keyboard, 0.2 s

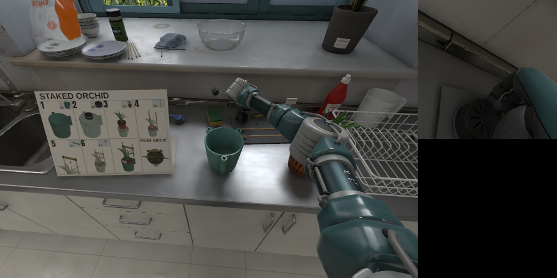R 158 542 669, 12 99 0, 41 -5 91, 33, tips 15 12 124, 15 78 125, 7 44 65, -10 41 57, -22 41 52. Base. Head -15 46. Camera 579, 0 72 69, 100 0 0

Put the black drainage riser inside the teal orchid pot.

> a6 r16 s5 k1 q1 x15 middle 0 1 0
